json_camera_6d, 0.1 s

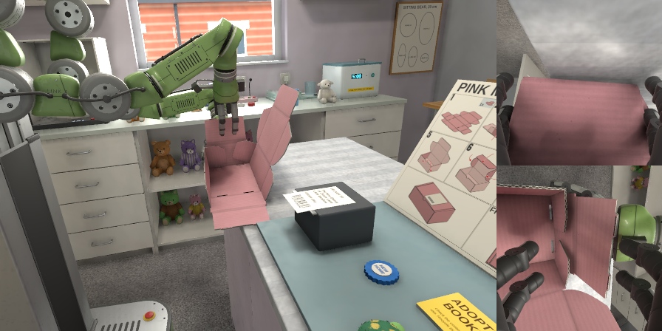R -68 -136 932, -5 67 74, -20 -73 65, 78, tips 18 -47 147, 18 47 147, -18 47 147, -18 -47 147. L -70 -28 1012, 19 90 -40, 98 -13 18, 126, tips 18 73 147, 18 -72 147, -18 -76 145, -18 77 145. Base. Camera 1208, -5 -93 -35
{"right": {"position": [-0.068, -0.136, 0.932], "rotation": [-0.978, 0.121, -0.171, -0.204, -0.733, 0.649], "gripper": 0.078, "thumb": [0.018, -0.047, 0.147], "index": [0.018, 0.047, 0.147], "middle": [-0.018, 0.047, 0.147], "ring": [-0.018, -0.047, 0.147]}, "left": {"position": [-0.070, -0.028, 1.012], "rotation": [-0.112, 0.422, 0.900, 0.975, -0.127, 0.181], "gripper": 0.126, "thumb": [0.018, 0.073, 0.147], "index": [0.018, -0.072, 0.147], "middle": [-0.018, -0.076, 0.145], "ring": [-0.018, 0.077, 0.145]}, "base": [0.000, 0.000, 0.000]}

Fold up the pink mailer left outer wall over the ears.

{"right": {"position": [-0.057, -0.124, 0.904], "rotation": [-0.979, 0.118, -0.168, -0.203, -0.685, 0.699], "gripper": 0.080, "thumb": [0.018, -0.048, 0.147], "index": [0.018, 0.048, 0.147], "middle": [-0.018, 0.048, 0.147], "ring": [-0.018, -0.048, 0.147]}, "left": {"position": [-0.070, -0.027, 1.011], "rotation": [-0.107, 0.420, 0.901, 0.977, -0.125, 0.174], "gripper": 0.126, "thumb": [0.018, 0.073, 0.147], "index": [0.018, -0.073, 0.147], "middle": [-0.018, -0.057, 0.151], "ring": [-0.018, 0.052, 0.152]}, "base": [0.000, 0.000, 0.000]}
